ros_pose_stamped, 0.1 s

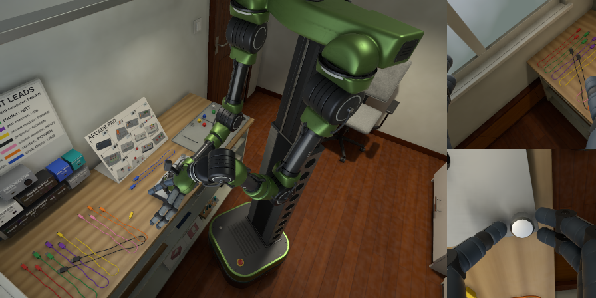R 460 -136 62, -1 0 -100, -47 88 1, 29, tips 0 -23 145, 12 22 146, -12 23 146. L 597 166 522, 85 5 -53, -16 -93 -34, 126, tips 0 75 145, 12 -75 147, -12 -74 146. Base. Camera 658 595 1184, -38 -59 -72, -88 48 7
right_pose: {position: {x: 0.4595, y: -0.1363, z: 0.0624}, orientation: {x: 0.241, y: -0.971, z: -0.002, w: 0.005}}
right_gripper: {position: 0.0286}
right_thumb: {thumb_x: 0.0000, thumb_y: -0.0234, thumb_z: 0.1449}
right_index: {index_x: 0.0115, index_y: 0.0219, index_z: 0.1461}
right_middle: {middle_x: -0.0115, middle_y: 0.0227, middle_z: 0.1463}
left_pose: {position: {x: 0.5971, y: 0.1661, z: 0.5220}, orientation: {x: -0.860, y: 0.154, z: -0.474, w: 0.113}}
left_gripper: {position: 0.1261}
left_thumb: {thumb_x: 0.0000, thumb_y: 0.0751, thumb_z: 0.1453}
left_index: {index_x: 0.0115, index_y: -0.0745, index_z: 0.1466}
left_middle: {middle_x: -0.0115, middle_y: -0.0743, middle_z: 0.1461}
base: {forward: 0.0000, left: 0.0000, turn_left: 0.000}

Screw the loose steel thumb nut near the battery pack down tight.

right_pose: {position: {x: 0.4595, y: -0.1361, z: 0.0629}, orientation: {x: 0.535, y: -0.845, z: -0.001, w: 0.000}}
right_gripper: {position: 0.0283}
right_thumb: {thumb_x: 0.0000, thumb_y: -0.0231, thumb_z: 0.1448}
right_index: {index_x: 0.0115, index_y: 0.0217, index_z: 0.1460}
right_middle: {middle_x: -0.0115, middle_y: 0.0220, middle_z: 0.1462}
left_pose: {position: {x: 0.5972, y: 0.1662, z: 0.5220}, orientation: {x: -0.860, y: 0.154, z: -0.473, w: 0.113}}
left_thumb: {thumb_x: 0.0000, thumb_y: 0.0745, thumb_z: 0.1452}
left_index: {index_x: 0.0115, index_y: -0.0744, index_z: 0.1467}
left_middle: {middle_x: -0.0115, middle_y: -0.0743, middle_z: 0.1462}
